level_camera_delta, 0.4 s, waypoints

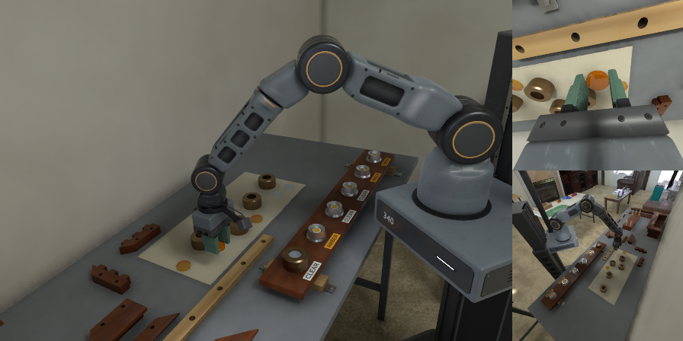R -133 597 815, -1 100 0, -51 0 -86, 35. Base. Camera 1474, -3 45 89, 100 6 0

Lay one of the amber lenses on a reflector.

R594466520500500500497 B500500500
